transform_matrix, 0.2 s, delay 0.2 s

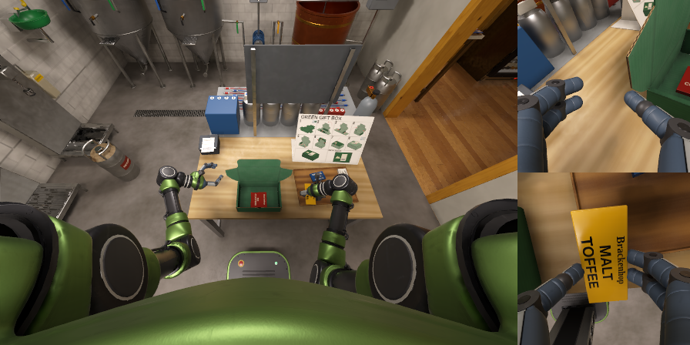R 439 -269 116, 21 -1 -98, -2 -100 0, 45, tips 0 -30 145, 12 32 147, -12 32 147. L 547 213 173, 65 -64 -41, -76 -55 -34, 46, tips 0 32 146, 12 -31 147, -12 -31 146. Base. Camera 99 0 947, 50 0 -87, -1 -100 0
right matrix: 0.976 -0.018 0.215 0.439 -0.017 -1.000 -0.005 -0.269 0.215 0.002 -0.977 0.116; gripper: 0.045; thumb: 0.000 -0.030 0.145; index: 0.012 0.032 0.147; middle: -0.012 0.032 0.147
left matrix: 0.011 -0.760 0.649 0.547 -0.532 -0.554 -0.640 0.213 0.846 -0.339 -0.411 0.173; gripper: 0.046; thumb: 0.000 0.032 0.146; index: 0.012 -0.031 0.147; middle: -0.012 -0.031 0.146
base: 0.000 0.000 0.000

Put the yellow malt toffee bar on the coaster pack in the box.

right matrix: 0.990 -0.003 0.143 0.442 -0.003 -1.000 0.001 -0.153 0.143 -0.001 -0.990 0.115; gripper: 0.030; thumb: 0.000 -0.014 0.140; index: 0.012 0.019 0.144; middle: -0.012 0.019 0.144
left matrix: 0.012 -0.761 0.649 0.548 -0.533 -0.554 -0.640 0.213 0.846 -0.338 -0.412 0.173; index: 0.012 -0.031 0.146; middle: -0.012 -0.032 0.146
